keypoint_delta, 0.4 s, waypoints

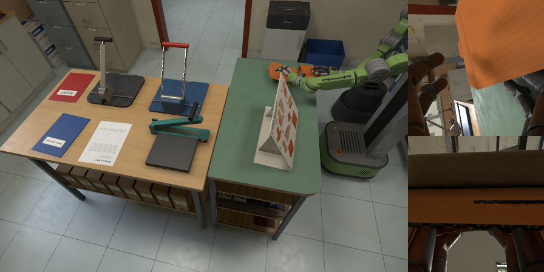R 659 1037 1289, -96 5 28, -29 -1 -96, 0, tips 18 -6 145, 18 6 145, -18 6 145, -18 -6 145. L 428 1012 1236, -52 34 78, 18 94 -29, 79, tips 18 48 147, 18 -47 147, -18 -47 147, -18 47 147. Base. Camera 1075, -5 79 61, 100 6 0

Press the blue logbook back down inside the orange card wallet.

R498495501502519499502519499t500499502i500500502m500501502r500499502 L500499500500497502501505499t500499500i500500500m500500500r500500500
